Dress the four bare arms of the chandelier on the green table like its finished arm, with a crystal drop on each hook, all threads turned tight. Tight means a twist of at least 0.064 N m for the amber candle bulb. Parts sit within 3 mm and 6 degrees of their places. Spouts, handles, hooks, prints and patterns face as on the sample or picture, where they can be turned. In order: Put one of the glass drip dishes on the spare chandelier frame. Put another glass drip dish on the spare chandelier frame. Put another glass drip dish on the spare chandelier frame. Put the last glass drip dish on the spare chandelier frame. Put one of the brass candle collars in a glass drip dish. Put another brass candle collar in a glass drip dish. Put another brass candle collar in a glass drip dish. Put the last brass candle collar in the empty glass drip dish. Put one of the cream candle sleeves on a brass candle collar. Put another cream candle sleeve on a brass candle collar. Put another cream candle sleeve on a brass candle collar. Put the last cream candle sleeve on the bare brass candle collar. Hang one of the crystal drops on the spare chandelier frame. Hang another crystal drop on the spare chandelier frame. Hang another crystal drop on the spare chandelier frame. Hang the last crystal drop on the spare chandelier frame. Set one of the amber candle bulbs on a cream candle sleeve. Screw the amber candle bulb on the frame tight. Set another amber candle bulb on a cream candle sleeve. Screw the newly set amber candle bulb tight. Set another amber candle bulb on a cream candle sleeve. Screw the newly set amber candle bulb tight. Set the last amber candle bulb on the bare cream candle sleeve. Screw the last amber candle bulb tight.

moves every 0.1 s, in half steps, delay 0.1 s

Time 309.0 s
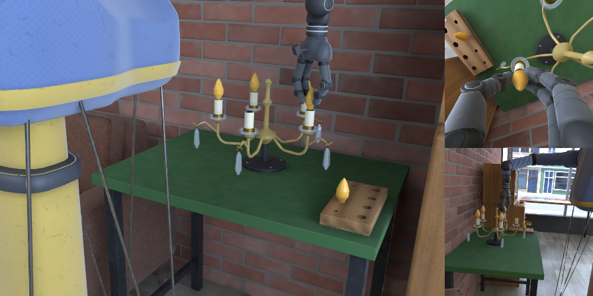C518 R570565576500600500456500590021t500478677i515520677m485522678e619448485

R494498501500598500500e502512496
R496496500500596500500
R496498500500584500500e498490504
R496498500500568500500e494466510
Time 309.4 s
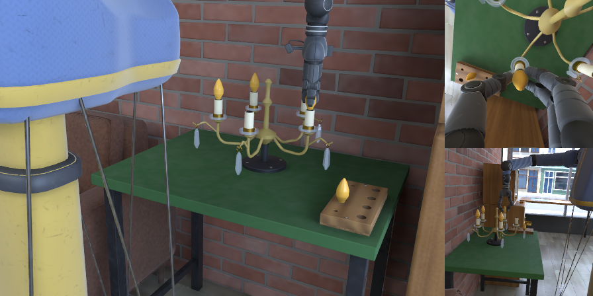C518 R570565576500600500525500597021t500478677i515520677m485522678e619450485

R496496500500540500500
R497496499500516500500
hold
hold
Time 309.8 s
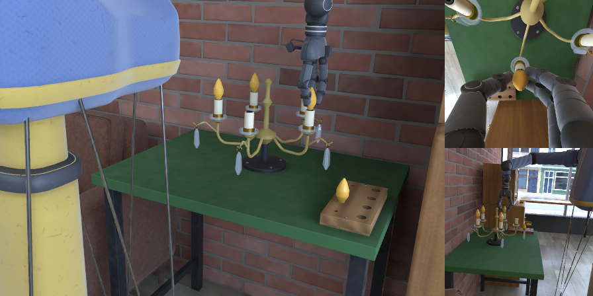C518 R570565576500600500555500584021t500478677i515520677m485522678e618446486

R497496499500498500500t500508497i500496499m500492497
R497496499500496500500t500503499i500498500m500497499
R497496499500486500500t500499500i500501500m500501500e498494501
R497496499500474500500t500498500i500502500m500502500
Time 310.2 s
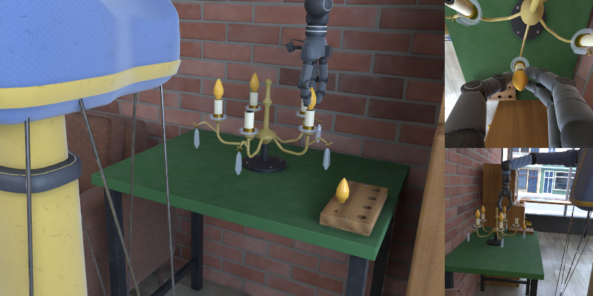C518 R570565576500600500554500584022t500478677i515521678m485523678e618446486

R497498499500452500500t500497500i500503500m500503500
R499498498500430500500t500496500i500504500m500504500
R499498498500412500500t500495500i500505500m500505500e501488497
R499496498502404499500m500503500
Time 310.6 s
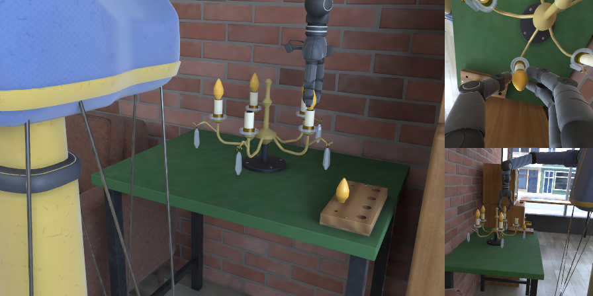C518 R570565576500600500523500597028t500474677i515524678m485526679e618444487

R499496498502402499500e499484498
R498498497500402500500
R500496500500400500500e498484501
R500498500500400500500
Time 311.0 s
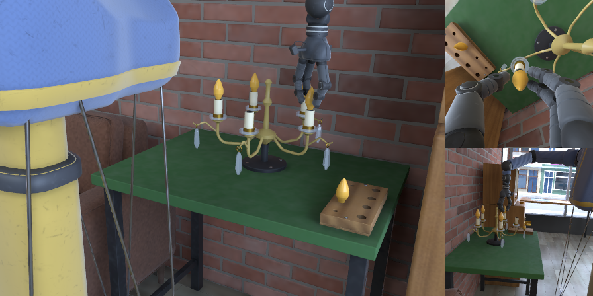C518 R570565576500600500454500589035t500471677i515527678m485529679e618440487

R498496501500402500500
R498496501500402500500m500499499e498484504
R498496501500400500500
R498496501500400500500
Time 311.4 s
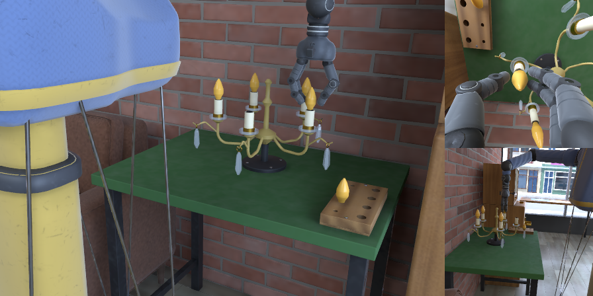C518 R571565576500600500407500536035t500470677i515528678m485528678e617437488

R498498501500402500500e498488504
R498496501502402499500
R498496501502400499500e493480508
R497498502500400500500
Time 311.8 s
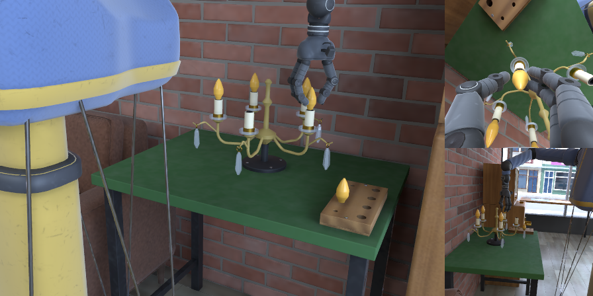C518 R571565576500600500406500465035t500470677i515528678m485528678e616433489

R497496502500400500500
R497498502500402500500e495486507
R497498502500402500500
R496496500500400500500e493480508
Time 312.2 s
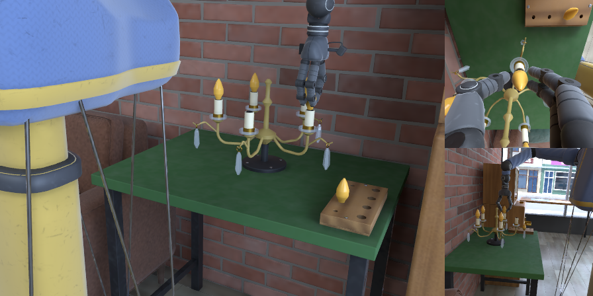C518 R571565577500600500454500411035t500470677i515528678m485528678e614429491

R494496501500400500500
R494496501500402500500e493478508
R494498501500402500500
R495496498501400502500e492480507
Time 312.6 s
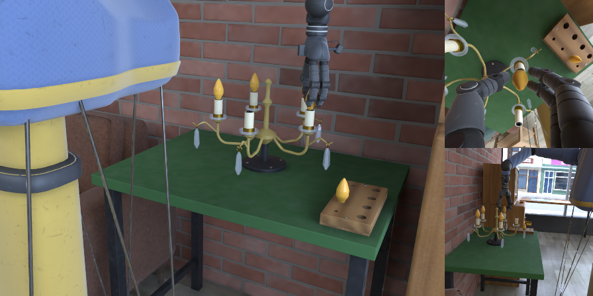C518 R571565577500600499524499403035t500470677i515528678m485528678e612424494

R495498498501400502500
R495496498502402499500
R495496498502402499500e492482509
R495496498500414500500e502502499
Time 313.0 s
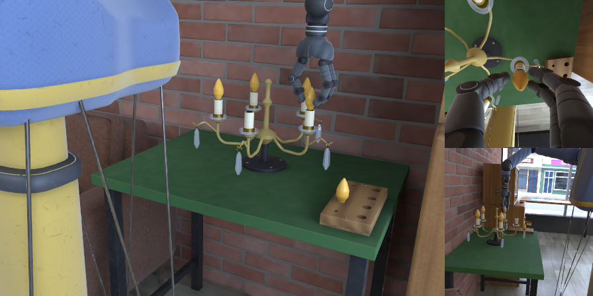C518 R570565577500600500583500444035t500470677i515528678m485528678e611420496

R497496499500432500500e514532485
R498500497500460500500e517538481
hold
R496496500
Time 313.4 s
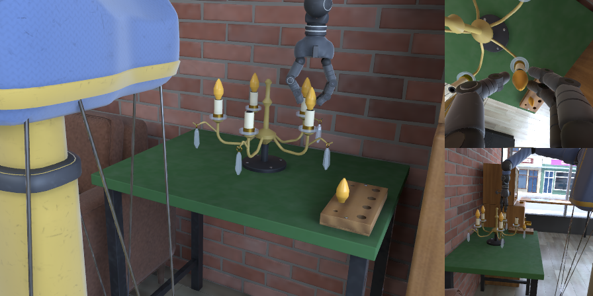C518 R570565577500600500600500490035t500470677i515528678m485528678e612423494

R496496500
Rt500503499i500498500m500498500
R497498499500502500500t500506499i500496500m500496500e503514498
R497498499500506500500t500505500i500496500e508522491
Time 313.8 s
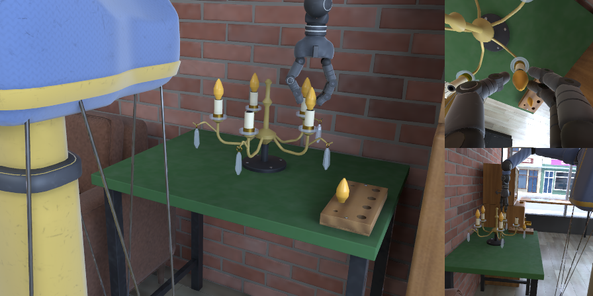C518 R570565577500600500600500491034t500471677i515527678m485527678e612423495

R499498498500510500500t500504500i500496500m500496500e510528490
R497496499500516500500t500504500i500496500m500496500e510530490
R498496501500530500500t500501500i500496500m500496500
R498498501500550500500t500499500i500496500m500501500
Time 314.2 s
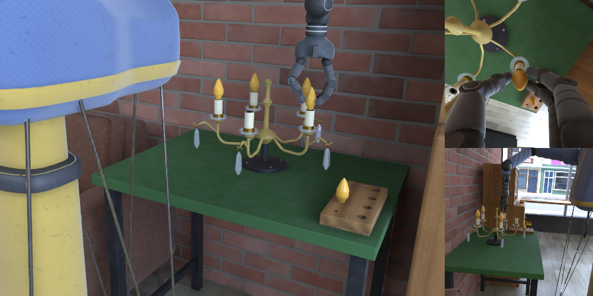C518 R570565577500600500599500484025t500476677i515523678m485523678e614427493

R498496501499572498500t500502499i500499500m500499500
R498498501499588498500t500507498i500498499m500496499
R498500501500594500500t500511496i500496498m500492497e507522492
R499498498500596500500t500511497i500494498m500491498
